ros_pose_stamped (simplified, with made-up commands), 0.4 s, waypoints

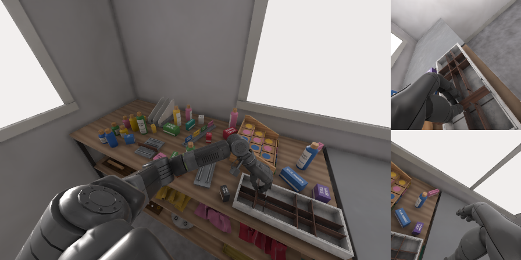R 572 -165 448, 0 0 -100, 100 0 0, 96, tips 15 -12 123, 21 106 124, 4 106 125, -13 107 122, -28 104 102. L 484 96 89, 5 -6 -100, -26 96 -7, 0, tips 15 -41 125, 24 -55 125, 7 -54 126, -10 -43 56, -22 -42 51. Base. Head 42 36. Camera 65 58 642, 59 54 -60, 67 -74 -1
right_pose: {position: {x: 0.5716, y: -0.1649, z: 0.4476}, orientation: {x: -0.707, y: -0.707, z: -0.001, w: 0.001}}
right_gripper: {position: 0.0960}
right_thumb: {thumb_x: 0.0149, thumb_y: -0.0120, thumb_z: 0.1231}
right_index: {index_x: 0.0211, index_y: 0.1056, index_z: 0.1242}
right_middle: {middle_x: 0.0039, middle_y: 0.1063, middle_z: 0.1253}
right_ring: {ring_x: -0.0125, ring_y: 0.1067, ring_z: 0.1216}
right_little: {little_x: -0.0281, little_y: 0.1044, little_z: 0.1022}
left_pose: {position: {x: 0.4838, y: 0.0964, z: 0.0888}, orientation: {x: -0.131, y: 0.991, z: -0.032, w: 0.023}}
left_gripper: {position: 0.0000}
left_thumb: {thumb_x: 0.0150, thumb_y: -0.0410, thumb_z: 0.1246}
left_index: {index_x: 0.0240, index_y: -0.0547, index_z: 0.1251}
left_middle: {middle_x: 0.0065, middle_y: -0.0543, middle_z: 0.1256}
left_ring: {ring_x: -0.0100, ring_y: -0.0426, ring_z: 0.0560}
left_little: {little_x: -0.0217, little_y: -0.0415, little_z: 0.0507}
base: {forward: 0.0000, left: 0.0000, turn_left: 0.000}
head: {pan: 0.732, tilt: 0.630}

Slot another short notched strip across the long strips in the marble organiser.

right_pose: {position: {x: 0.5715, y: -0.1650, z: 0.4477}, orientation: {x: -0.707, y: -0.707, z: 0.000, w: 0.000}}
left_pose: {position: {x: 0.4827, y: 0.0950, z: 0.0839}, orientation: {x: -0.132, y: 0.990, z: -0.029, w: 0.035}}
left_thumb: {thumb_x: 0.0171, thumb_y: -0.0621, thumb_z: 0.1157}
left_index: {index_x: 0.0217, index_y: -0.0452, index_z: 0.1214}
left_middle: {middle_x: 0.0053, middle_y: -0.0439, middle_z: 0.1204}
left_ring: {ring_x: -0.0100, ring_y: -0.0434, ring_z: 0.0560}
left_little: {little_x: -0.0213, little_y: -0.0415, little_z: 0.0506}
base: {forward: 0.0000, left: 0.0002, turn_left: 0.000}
